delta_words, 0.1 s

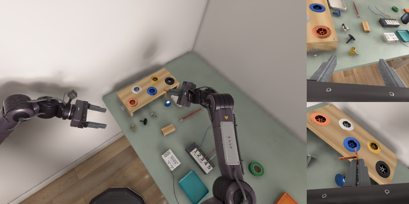R 113 608 421, -64 56 53, 29 -46 84, 2. L -202 597 264, 83 55 5, 22 -24 -95, 81. Camera 1544, 3 86 51, 100 -4 0

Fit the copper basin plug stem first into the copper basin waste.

R left 11 up 5 near 11 tipaway 6 ccw 8 close 2 L right 20 up 10 away 4 tipnear 2 ccw 3 tipleft 2 close 5
